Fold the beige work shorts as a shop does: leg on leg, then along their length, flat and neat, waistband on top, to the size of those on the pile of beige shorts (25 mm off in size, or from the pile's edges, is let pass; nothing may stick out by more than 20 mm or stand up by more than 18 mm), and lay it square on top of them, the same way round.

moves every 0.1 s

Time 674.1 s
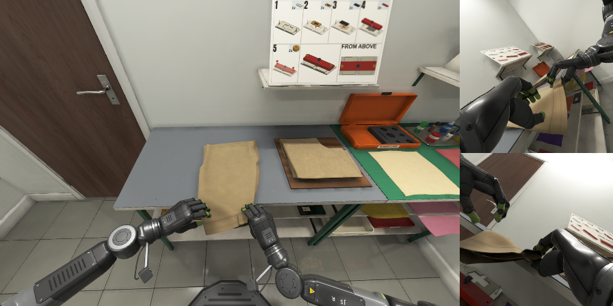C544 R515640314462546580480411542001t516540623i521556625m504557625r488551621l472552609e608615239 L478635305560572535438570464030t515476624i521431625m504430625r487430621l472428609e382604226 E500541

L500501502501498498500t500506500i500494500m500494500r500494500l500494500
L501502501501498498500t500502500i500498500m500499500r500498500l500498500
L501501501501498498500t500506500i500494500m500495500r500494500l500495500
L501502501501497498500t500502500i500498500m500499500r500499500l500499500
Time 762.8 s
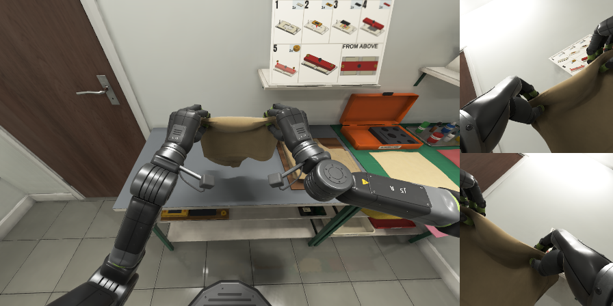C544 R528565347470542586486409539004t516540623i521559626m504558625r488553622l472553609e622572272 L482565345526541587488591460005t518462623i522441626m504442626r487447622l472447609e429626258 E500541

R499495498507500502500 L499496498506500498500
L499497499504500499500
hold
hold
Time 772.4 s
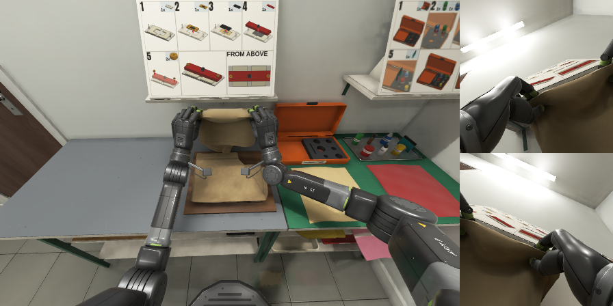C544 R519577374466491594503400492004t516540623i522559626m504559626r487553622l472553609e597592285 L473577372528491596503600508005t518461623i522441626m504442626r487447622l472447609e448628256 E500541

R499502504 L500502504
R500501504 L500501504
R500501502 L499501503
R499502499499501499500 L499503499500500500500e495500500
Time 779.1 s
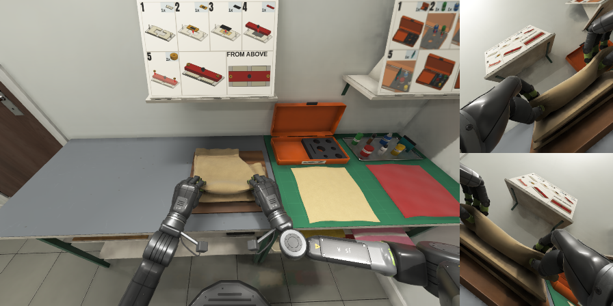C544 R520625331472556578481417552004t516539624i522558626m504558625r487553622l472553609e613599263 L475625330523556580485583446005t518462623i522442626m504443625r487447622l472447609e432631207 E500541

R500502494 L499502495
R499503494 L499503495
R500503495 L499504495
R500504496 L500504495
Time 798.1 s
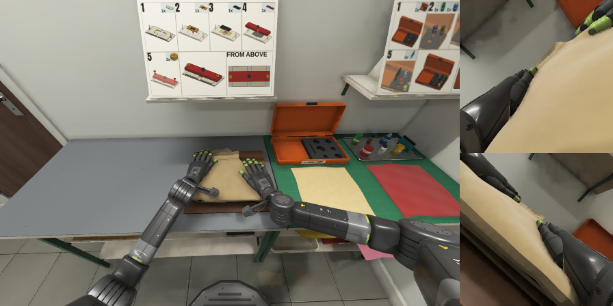C544 R523647348486588545476453585029t555604574i527644596m504653602r483645597l460623585e606597274 L473647363509588546485547413030t557397574i527357597m504347602r483355598l460377585e429629251 E500541

Ri500499501
Rt501499502
hold
Lt502501501
Rt501499501
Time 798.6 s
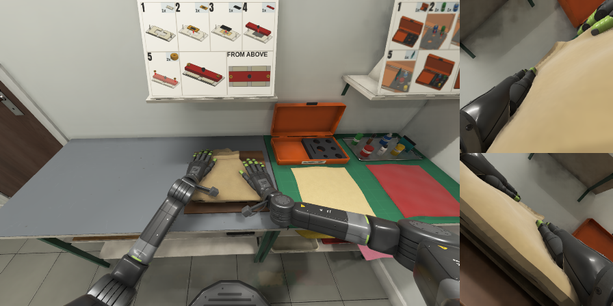C544 R523647348487588546476453585029t556604574i527644597m504653602r483645597l460623585e606598274 L473647363509588546486547413029t555396574i527357597m504347602r483355598l460377585e429629252 E500541

R500503500 L500506499t502501501
R500499500 L500502499501500502500t503501501
R500494501 L500497499
R500489501 L500491499502500502500t502501500
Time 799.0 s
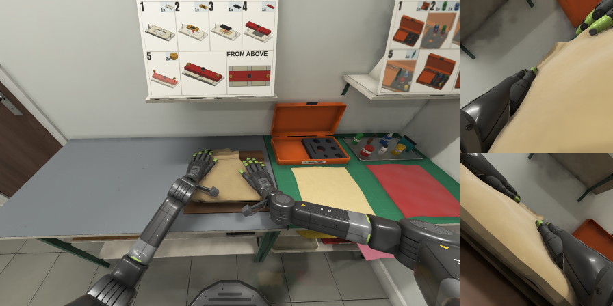C544 R523645347487588545476453585030t556603575i527643597m504653602r483645597l460623585e607597274 L473646362508589546485546413030t557397575i527357597m504347602r483355598l460377585e429629251 E500541

R500485500 L499487500
R500485499500500499500 L499486500
R499487501499500499500t499501499 L499487498500501501500t499499500
R498490503498500499500 L498490496498501501500t498499500
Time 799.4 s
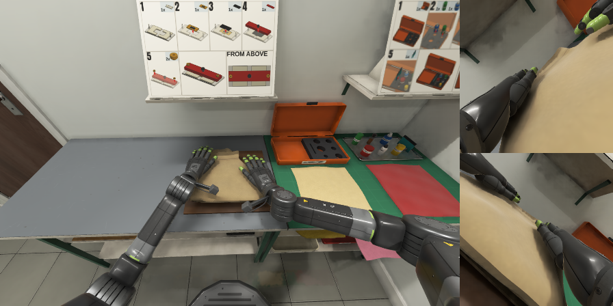C544 R523640347488589544476454585029t556604575i527643597m504653602r483645597l460623585e607595275 L473641362507588546484547413030t557397575i527357597m504347602r483355598l460377586e428628251 E500541

R496491505496499498500 L496491494495502502500
R495491507494499498500 L495490492494502502500
R494490508493499498500 L495489490493502502500
R494489508492499498500 L495489489492502502500m500499500
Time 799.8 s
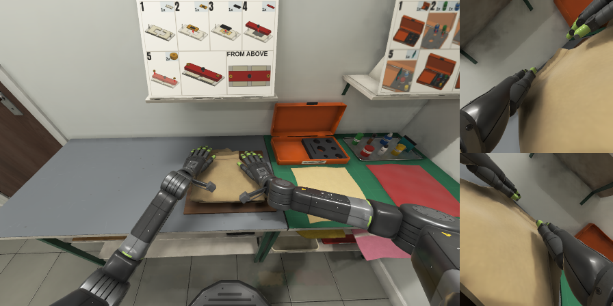C544 R521637350490593537473462589029t556604574i527643597m504653602r483645597l460623585e606591279 L471638359506592538480539410029t555396575i527357597m504347602r483355598l460377586e425626254 E500541

R494488509492499497500e493482518 L494487489492502502500
R494488509492500497500 L495486489492503502500
R493487509492500497500 L494487488491503502500
R494488509492499498500 L494488489491502502500m500499499
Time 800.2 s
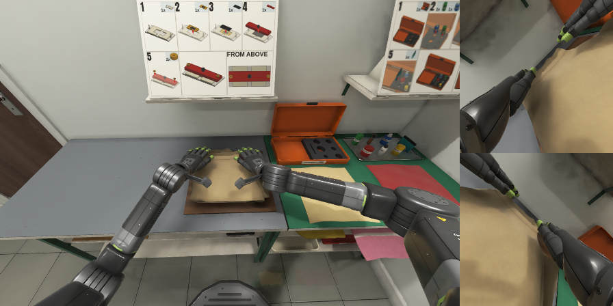C544 R519633353494596526472474592029t556604574i527643597m504653602r483645597l460623585e602585286 L469634354504596527476527407030t555396575i527357597m504346602r483355598l460377586e421624257 E500541

R494488509492499498500 L495488489491502502500
R495488508492499498500 L495488490492502501500m500499498
R494489507493499498500 L496489491493502501500
R495491506495500498500 L496490492494502501500
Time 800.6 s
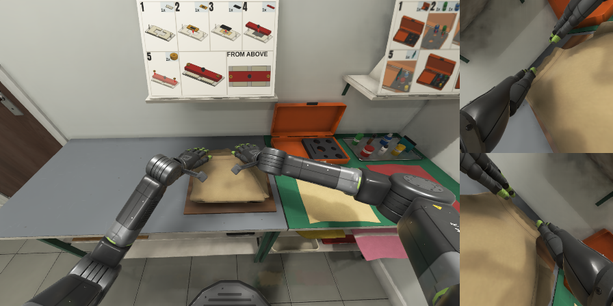C544 R517629356496599515470484594029t556604574i527643597m504653602r483645597l460623585e599580291 L467630350503599517473517405029t555396575i527357597m504347603r483355598l460377586e419621261 E500541

R497494503497500499500 L497493494496502501500m500499498
R499496501 Lm500499498
Lm500498497
R500499499500500500500
R500499499 Lm500497496
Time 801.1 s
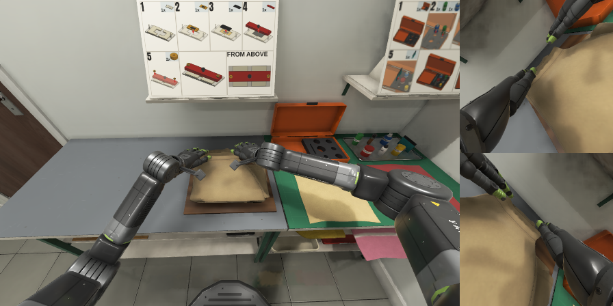C544 R516628357497599513470486594029t556604574i527643597m504653602r483645597l460623585e597578293 L467628349503599514472514405028t555396575i527357597m504349606r483355598l460377586e418620262 E500541

R501499499
R508499497502498500500
R515499495503496501500
R521499493504495502500
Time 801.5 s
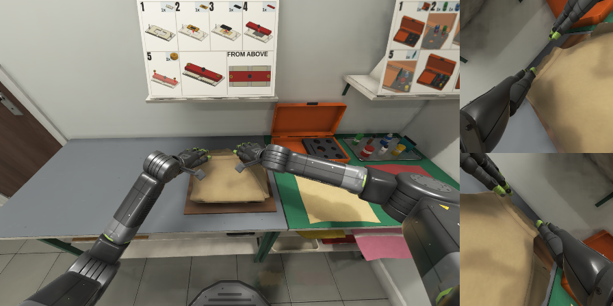C544 R520628356495599516467484593029t556604574i527643597m504653602r483645597l460623585e600578291 L467629349503599514472514405028t555396575i527357597m504349606r483355598l460377586e418620262 E500541

R524499493505494503500e527496481 L501499498
R526500493506493504500e529495478
R527500493507493504500 L500499499
R527500492507493504500
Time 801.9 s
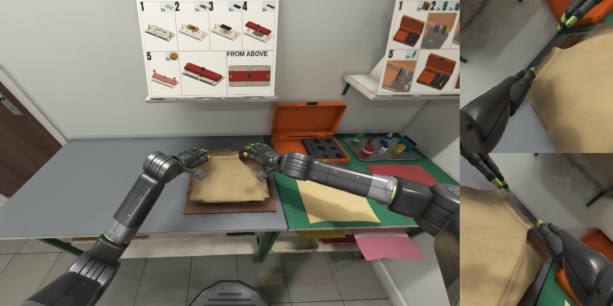C544 R530628354489597524459474587029t556604574i527643597m504653602r483645597l460623585e612577282 L467628349503599514472514405028t555396575i527357597m504349606r483355598l460377586e418620262 E500541

R526499492507492504500
R524499493507491504500
R521499494508491504500
R518500495508491504500
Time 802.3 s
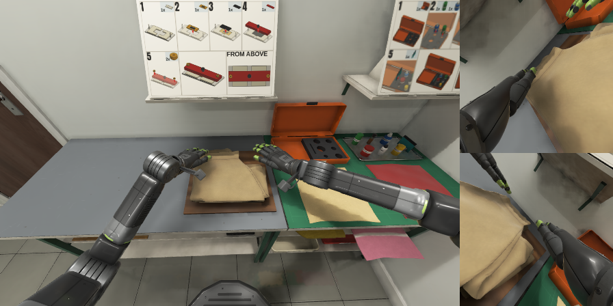C544 R539628352480593532451463579029t556604574i527643597m504653602r483645597l460623585e621575272 L467628349503599514472514405028t555396575i527357597m504349606r483355598l460377586e418620262 E500541

R517501496508491504500
R515502496508490504500
R514503497508490504500
R513504497508491504500
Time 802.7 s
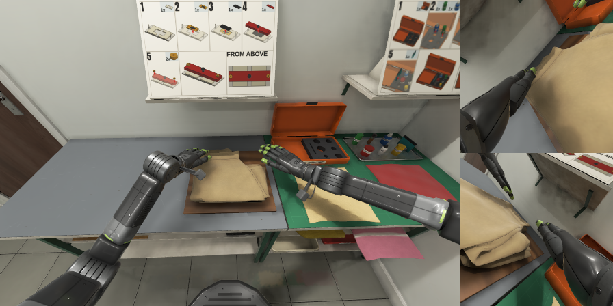C544 R545629351470587539443451566029t556604574i527643597m504653602r483645597l460623585e625574265 L467628349503599514472514405028t555396575i527357597m504349606r483355598l460377586e418620262 E500541

R513505496508491504500
R511505496507491504500
R510506497507492504500
R507506498507492503500
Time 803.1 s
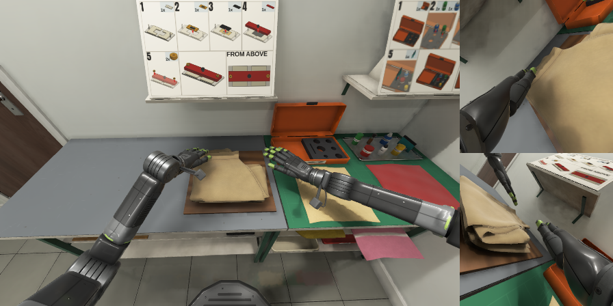C544 R549631350461581543439442554029t556604574i527643597m504653602r483645597l460623585e627575262 L467628349503599514472514405028t555396575i527357597m504349606r483355598l460377586e418620262 E500541

R506506498507492503500
R504505499506493503500
R503506499505494503500
R501505499504494502500
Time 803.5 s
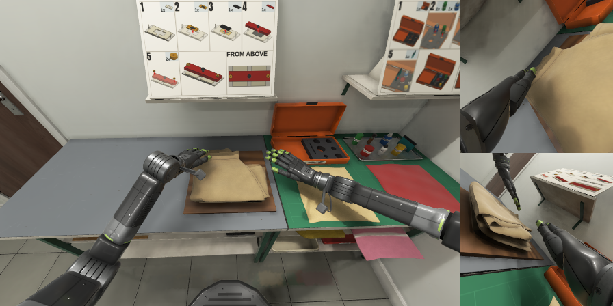C544 R551633350453576545437435543029t556604574i527643597m504653602r483645597l460623585e626577262 L467628349503599514472514405028t555396575i527357597m504349606r483355598l460377586e418620262 E500541

R501504499504495502500
hold
hold
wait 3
R498498500
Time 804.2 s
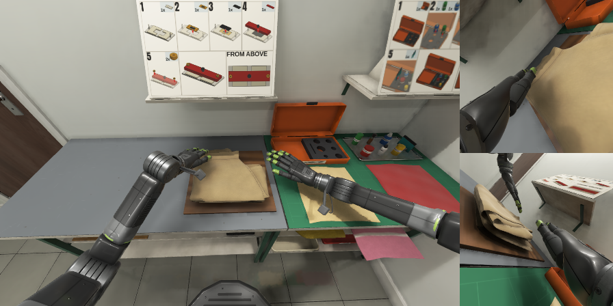C544 R551634350451574546436433539029t556604574i527643597m504653602r483645597l460623585e625579262 L467628349503599514472514405028t555396575i527357597m504349606r483355598l460377586e418620262 E500541

hold
hold
hold
R498499503502499499500
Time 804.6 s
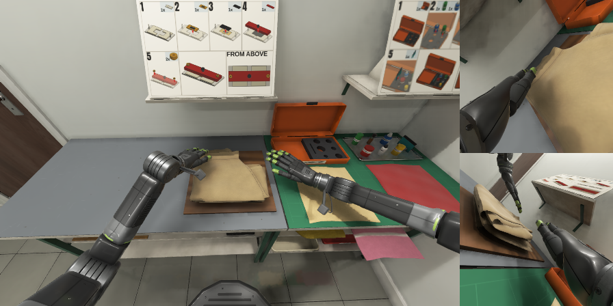C544 R551634350451574546436433539029t556604574i527643597m504653602r483645597l460623585e625579262 L467628349503599514472514405028t555396575i527357597m504349606r483355598l460377586e418620262 E500541

R497498507504499499500
R496498510506499498500
R496497512507499498500
R496497514508498497500
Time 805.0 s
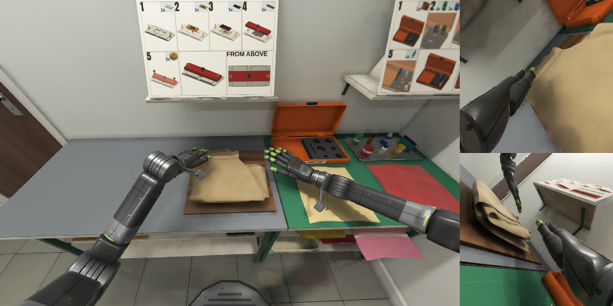C544 R550634355451571551434432532029t556604574i527643597m504653602r483645597l460623585e623580265 L467628349503599514472514405028t555396575i527357597m504349606r483355598l460377586e418620262 E500541

R496497516509498497500
R495497517509498497500
R495497517509499497500
R494496517510499497500
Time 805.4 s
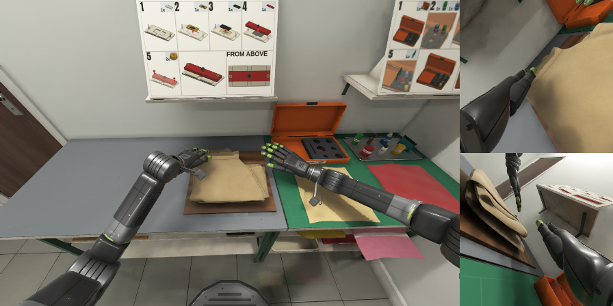C544 R548633363453566558431431522029t556604574i527643597m504653602r483645597l460623585e620583269 L467628349503599514472514405028t555396575i527357597m504349606r483355598l460377586e418620262 E500541

R495497516510498497500
R495497516509498497500
R495497517509498498500
R495497515508499498500
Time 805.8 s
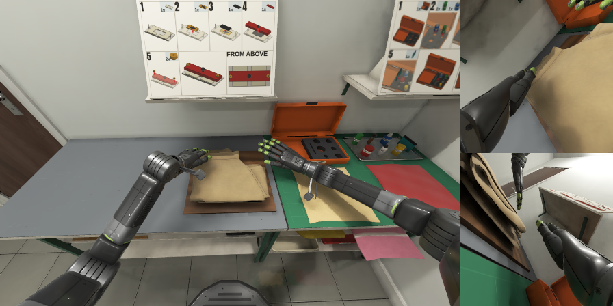C544 R546632370453560565428432511029t556604574i527643597m504653602r483645597l460623585e615586273 L467628349503599514472514405028t555396575i527357597m504349606r483355598l460377586e418620262 E500541

R496497513507499498500
R496497511507499498500
R497497510506499498500
hold
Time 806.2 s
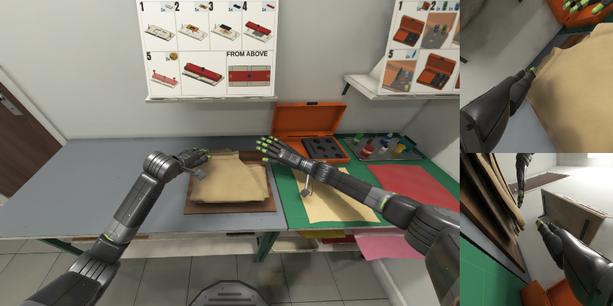C544 R545631374454555569426433504029t556604574i527643597m504653602r483645597l460623585e611588276 L467628349503599514472514405028t555396575i527357597m504349606r483355598l460377586e418620262 E500541

hold
R499499499
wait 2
R500498497499499498500 L503500501501501500500
R501498495497498497500 L507501503502502499500
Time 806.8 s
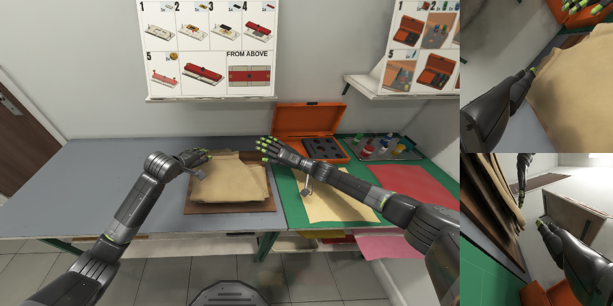C544 R545631374454557568425434504029t556604574i527643597m504653602r483645597l460623585e611588277 L468629349503599515471515405028t555396575i527357597m504349606r483355598l460377586e418620262 E500541

R503497494495497496500 L511502504503504498500
R503498492494497496500 L512502505503505498500
R503497491493497495500 L513503505504506498500
R503497490492497494500 L515503506504506497500
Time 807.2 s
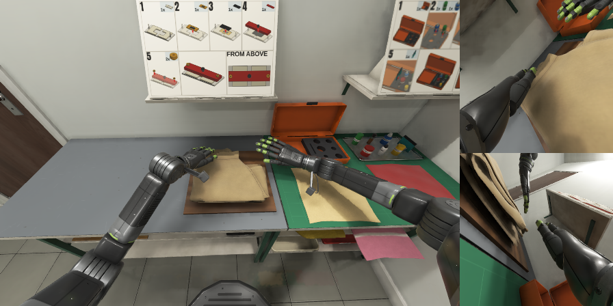C544 R546631371455565561421439506029t556604574i527643597m504653602r483645597l460623585e613582277 L473630352507598519465520409028t555396575i527357597m504349606r483355598l460377586e419620263 E500541

R503497490492497494500 L516504506504506497500
R504497489492497494500 L516504507505507497500
R504497489491496493500 L517504507505507497500
R504497489491496493500 L517505507505507497500
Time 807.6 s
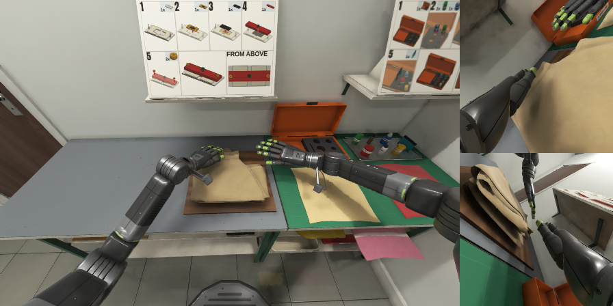C544 R548631367459575551415448509029t556604574i527643597m504653602r483645597l460623585e616574278 L480632355512596524457527414028t555396575i527357597m504349606r483355598l460377586e421621263 E500541

R503497488491495493500 L518504507505507497500
R504497488490496493500 L518504507505507497500
R504496488490496493500 L517504508505507497500
R504497488490496493500 L516504507505507497500
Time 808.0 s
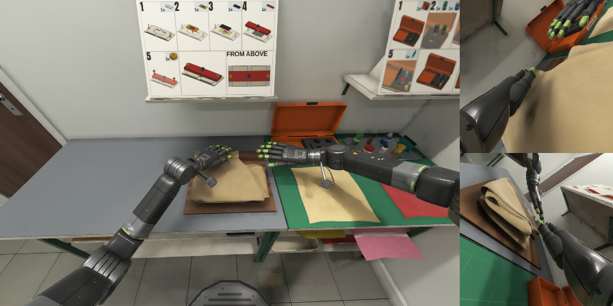C544 R550630361464585538410457510029t556604574i527643597m504653602r483645597l460623585e617565280 L488634359518594529450534420028t555396575i527357597m504349606r483355598l460377586e423621265 E500541

R504497488490495493500 L516504507505507497500
R503497488490495492500 L515503506504506497500
R503497489491496492500 L514503506504506497500
R503497489491496493500 L512503505504506497500
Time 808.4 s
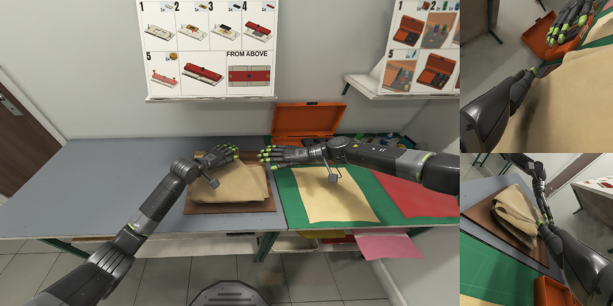C544 R552630357471593525406468509029t556604574i527643597m504653602r483645597l460623585e616558283 L494636362525592532445540427028t555396575i527357597m504349606r483355598l460377586e425620267 E500541

R503498489491496494500 L510502505503505498500
R503498489491496493500 L508502504503503498500
R502498490492496493500 L506504502502502498500
R502498490492497494500 L502508500
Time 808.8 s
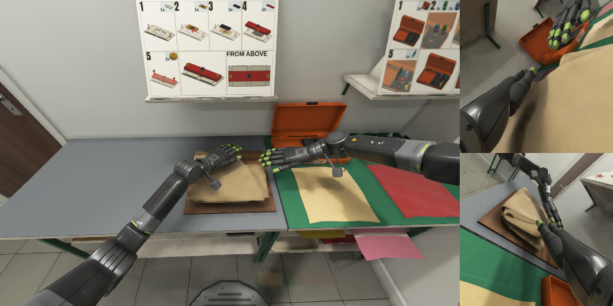C544 R554630352479597512403478507029t556604574i527643597m504653602r483645597l460623585e614552285 L497638363528590534443544431028t555396575i527357597m504349606r483355598l460377586e426619268 E500541

R502498491493497495500 L500510499501500499500
R502497492493497495500 L499512499502500499500
R502498493494497496500e496497503 L499511500502500499500
R501498494495498496500e497500503 L499509500502500499500
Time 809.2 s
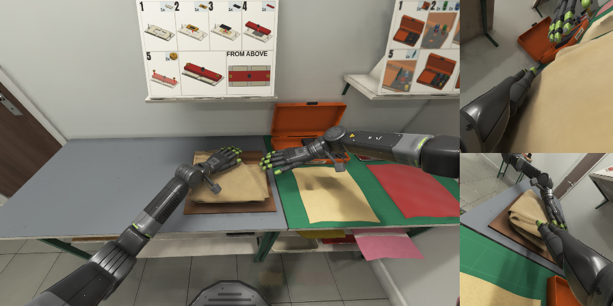C544 R556630349484599503401484505029t556604574i527643597m504653602r483645597l460623585e612549287 L498642364529589536443546432028t555396575i527357597m504349606r483355598l460377586e426620267 E500541

R501499495 L500505500501500499500
L500502499
hold
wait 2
L499500499
